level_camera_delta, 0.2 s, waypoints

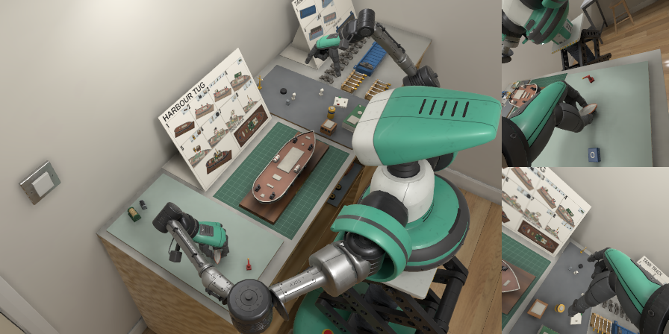R 241 899 1176, -2 100 0, -83 -1 55, 72, tips 15 -12 123, 15 106 124, 6 44 74, -9 40 66, -21 39 60. L -99 1126 594, 6 100 -1, -100 6 -8, 0, tips 15 -36 124, 16 -60 125, 7 -43 68, -9 -40 60, -21 -40 54. Base. Camera 1155, 0 77 64, 100 0 0

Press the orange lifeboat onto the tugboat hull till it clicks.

R500500500500500500499t500500500i500500501m500500501r500500500l500500500 L508469512500492500499t502482493i503517493m500500497r500500498l500499498
